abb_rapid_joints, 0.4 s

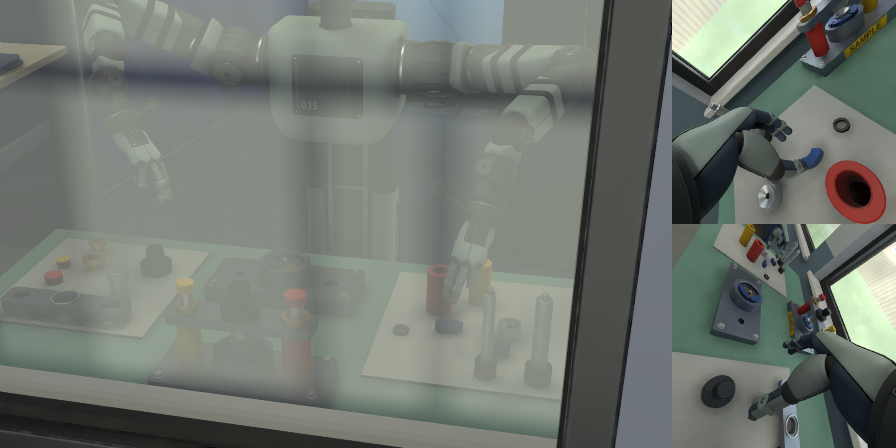R joints 155 59 23 117 32 -23 -84, 449 -252 174, 0 0 -100, 59 80 0, 81, tips 13 -11 103, 20 89 104, 5 90 105, -8 34 55. L joints 117 66 50 105 37 7 -51, 533 309 83, 0 -21 -98, -100 1 0, 38, tips 12 -14 104, 20 -64 106, 6 -65 106, -8 -34 55. Torso joints 737. Base. Camera 1944 450 844, -88 -21 -42, -23 97 -1
T_ROB_R: MoveAbsJ [154.5,59.4,23.2,117.1,32.0,-23.1,-84.4], vmax, fine, tool0;
T_ROB_R: g_MoveTo 80.6;
T_ROB_R: Set_thumb [12.6,-10.6,103.2];
T_ROB_R: Set_index [19.7,88.9,104.3];
T_ROB_R: Set_middle [5.3,89.6,105.3];
T_ROB_R: Set_ring [-8.5,33.9,55.3];
T_ROB_L: MoveAbsJ [117.3,66.2,50.5,104.8,37.2,6.7,-50.6], vmax, fine, tool0;
T_ROB_L: g_MoveTo 38.1;
T_ROB_L: Set_thumb [12.1,-13.8,104.5];
T_ROB_L: Set_index [20.2,-64.5,105.6];
T_ROB_L: Set_middle [5.7,-64.6,105.7];
T_ROB_L: Set_ring [-8.0,-33.7,55.1];
Set_torso [736.9];
Set_base [0.0,0.0,0.0];

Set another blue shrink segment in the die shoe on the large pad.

T_ROB_R: Set_thumb [12.5,-10.3,103.3];
T_ROB_R: Set_index [19.8,89.0,104.3];
T_ROB_R: Set_ring [-8.4,33.9,55.3];
T_ROB_L: MoveAbsJ [113.1,65.8,48.7,103.2,31.5,8.0,-52.8], vmax, fine, tool0;
T_ROB_L: Set_thumb [12.3,-14.3,104.5];
T_ROB_L: Set_index [20.2,-63.7,105.6];
T_ROB_L: Set_middle [5.7,-63.9,105.7];
T_ROB_L: Set_ring [-8.0,-33.7,55.2];
Set_base [0.0,-0.1,0.0];
